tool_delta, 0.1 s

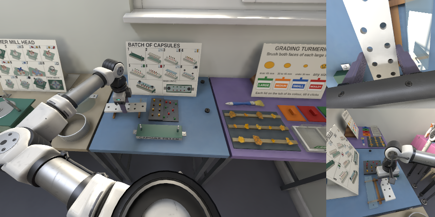R -194 525 465, 0 100 0, -3 0 100, 55. Base. Camera 593, 0 76 65, 100 0 0

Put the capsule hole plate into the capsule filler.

R469478476500500502486
